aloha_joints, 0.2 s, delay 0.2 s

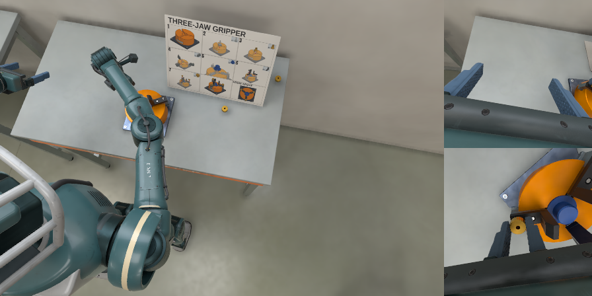R joints 78 -16 -83 34 -105 86 73, 544 94 116, 0 0 -100, -40 -92 0, 25. L joints 10 41 16 122 -135 85 7, 488 384 239, 74 -6 -67, -8 -100 0, 110. Torso joints 492. Base. Camera 150 -385 1079, 25 7 -97, 23 -97 -1
[0.170, 0.716, 0.272, 2.128, -2.351, 1.487, 0.118, 1.00, 1.365, -0.287, -1.455, 0.589, -1.828, 1.501, 1.280, 0.23, 0.492, 0.000, 0.000, 0.000]

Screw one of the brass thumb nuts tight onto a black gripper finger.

[0.173, 0.718, 0.272, 2.128, -2.349, 1.490, 0.120, 1.00, 1.342, -0.298, -1.385, 0.572, -1.899, 1.528, 2.124, 0.00, 0.491, 0.000, 0.000, 0.000]
